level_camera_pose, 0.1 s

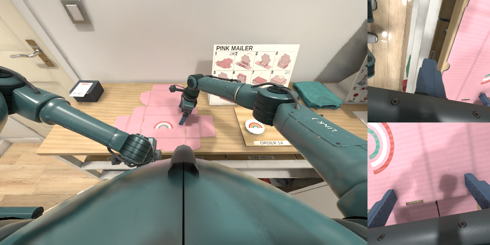R -13 535 464, -31 95 -1, -2 0 100, 109. L -120 510 206, 0 97 26, 1 -26 97, 0. Base. Head 0 53. Camera 1372, 0 80 61, 100 0 0
R497634366469595499498500600109 L470628302500597526501474597000 B500500500 E500500

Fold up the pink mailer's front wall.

R501636364470595500498500600110 L472630302500596527501473596001
